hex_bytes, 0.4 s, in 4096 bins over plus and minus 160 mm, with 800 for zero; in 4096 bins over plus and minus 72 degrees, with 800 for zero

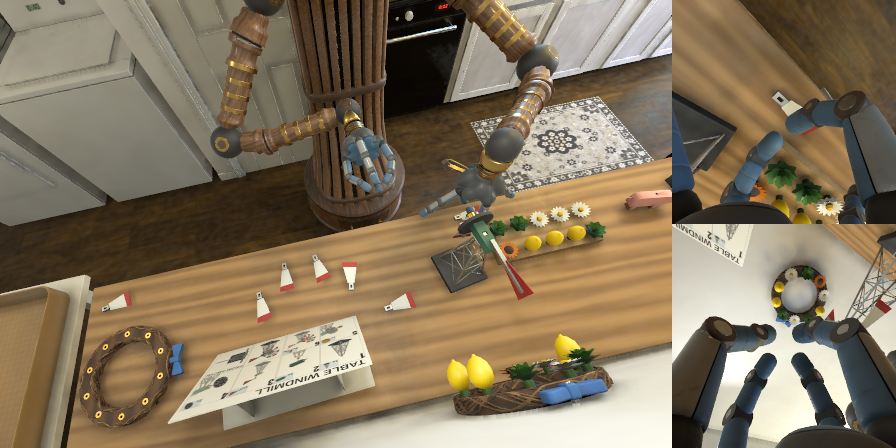R 49 715 501, 26 1 -97, 93 -26 25, 32, tips 0 -26 178, 27 0 179, 0 26 179, -27 0 179. L 338 880 504, -4 100 -1, -21 0 98, 12, tips 0 16 162, 146 0 158, 0 -16 163, -144 0 160. Base. Camera 1754, -8 88 46, 100 9 0

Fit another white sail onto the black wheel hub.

7FE7FF7FC800800800D5C8008008008008008008008008008008008008478028857FD8037FBEF9800800800800800800800800800800800800800800800
